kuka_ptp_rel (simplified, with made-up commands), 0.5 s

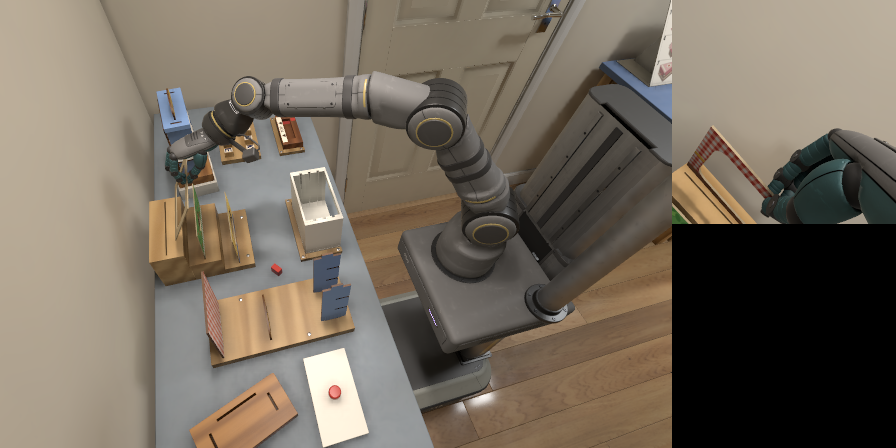R joints 26 30 -4 73 49 36 -61, 628 -208 253, 30 0 -96, 95 4 30, 0, tips 13 34 104, 18 44 103, 4 43 103. Torso joints 511. Base. Camera 507 349 810, -20 -55 -81, -96 27 5

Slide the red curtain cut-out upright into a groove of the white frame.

PTP_REL {A1 -3.10, A2 -1.65, A3 -6.26, A4 -6.93, A5 -12.91, A6 19.73, A7 10.53}
GRIP(0.3)
